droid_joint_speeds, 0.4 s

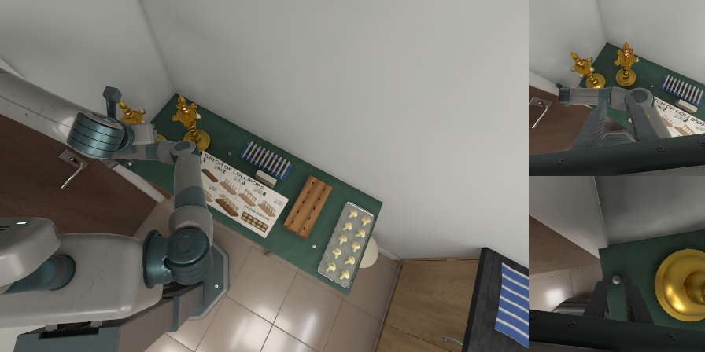R joints 61 -5 -96 73 52 -68 46, 569 193 33, 20 17 -97, 64 -77 0, 26. L joints 128 -1 -81 115 102 -96 121, 417 -101 580, 50 4 -87, 8 -100 0, 39. Torso joints 856. Base. Camera 51 -370 1227, 33 -10 -94, -6 -99 9

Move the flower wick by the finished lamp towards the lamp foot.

[0.00, 0.00, 0.00, 0.00, 0.00, 0.00, 0.00, 1.00, 0.00, 0.00, 0.00, 0.00, 0.00, 0.00, 0.00, 0.70, 0.000, 0.000, 0.000, 0.000]
